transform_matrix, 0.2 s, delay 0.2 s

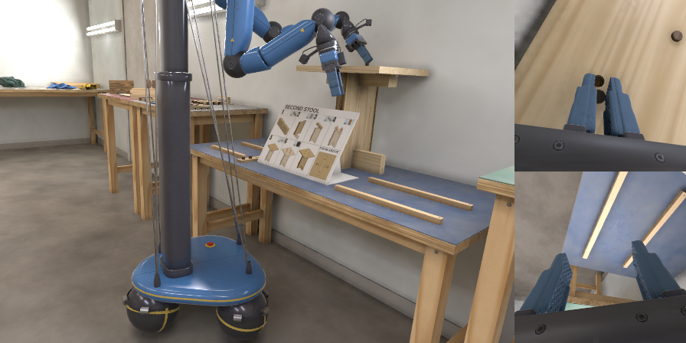R 295 -461 1046, 19 -24 -95, 72 69 -3, 67. L 718 -117 1174, 30 -59 -75, -89 -46 1, 15. Base. Camera -463 -1422 1089, 43 86 -26, 90 -44 4
right matrix: -0.662 0.724 0.193 0.295 0.683 0.689 -0.242 -0.461 -0.308 -0.028 -0.951 1.046; gripper: 0.067
left matrix: 0.349 -0.889 0.297 0.718 -0.668 -0.458 -0.586 -0.117 0.657 0.006 -0.754 1.174; gripper: 0.015
base: 0.000 0.000 0.000

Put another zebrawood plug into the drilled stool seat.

left matrix: 0.348 -0.889 0.297 0.724 -0.668 -0.458 -0.587 -0.126 0.657 0.006 -0.754 1.173; gripper: 0.000
